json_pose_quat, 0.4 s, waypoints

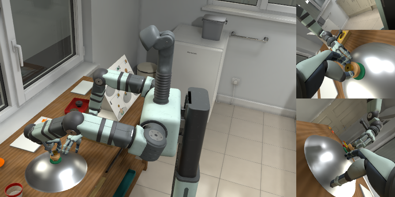R 486 -53 43, 22 44 -87, 39 78 49, 80, tips 13 -7 104, 20 86 105, 5 86 105, -8 33 56. L 532 40 113, 0 0 -100, 44 90 0, 20, tips 12 -22 104, 20 -55 106, 5 -55 106, -8 -36 47. Base. Camera 45 1144 1131, 5 -86 -51, -99 -10 7
{"right": {"position": [0.486, -0.053, 0.043], "rotation": [0.059, 0.221, 0.942, 0.247], "gripper": 0.080, "thumb": [0.013, -0.007, 0.104], "index": [0.020, 0.086, 0.105], "middle": [0.005, 0.086, 0.105], "ring": [-0.008, 0.033, 0.056]}, "left": {"position": [0.532, 0.040, 0.113], "rotation": [0.001, -0.225, -0.974, 0.000], "gripper": 0.020, "thumb": [0.012, -0.022, 0.104], "index": [0.020, -0.055, 0.106], "middle": [0.005, -0.055, 0.106], "ring": [-0.008, -0.036, 0.047]}, "base": [0.000, 0.000, 0.000]}

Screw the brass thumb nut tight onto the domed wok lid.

{"right": {"position": [0.485, -0.054, 0.035], "rotation": [0.053, 0.224, 0.945, 0.232], "gripper": 0.065, "middle": [0.005, 0.073, 0.107]}, "left": {"position": [0.531, 0.041, 0.113], "rotation": [0.004, -0.324, -0.946, 0.000], "gripper": 0.021, "thumb": [0.013, -0.021, 0.104], "index": [0.020, -0.056, 0.106], "middle": [0.005, -0.056, 0.106], "ring": [-0.008, -0.035, 0.047]}}
